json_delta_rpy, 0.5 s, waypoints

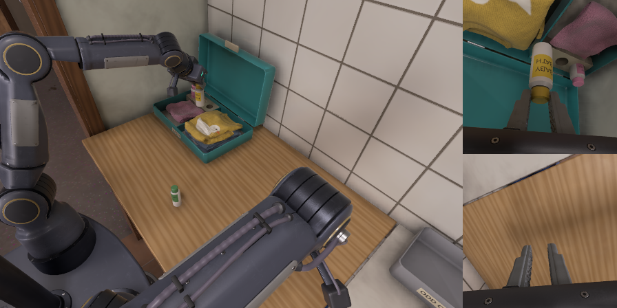R 365 -362 211, 26 3 -97, -90 38 -23, 20. L 645 223 194, 61 20 -77, -32 95 0, 22. Base. Camera 125 -417 670, 52 48 -71, 70 -72 3

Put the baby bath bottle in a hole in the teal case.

{"right": {"position": {"x": 0.1, "y": 0.1, "z": -0.1}}, "left": {"position": {"x": 78.9, "y": 81.4, "z": -24.1}, "rotation": {"roll": -0.2, "pitch": 0.1, "yaw": 14.5}, "grip": 0.17}}
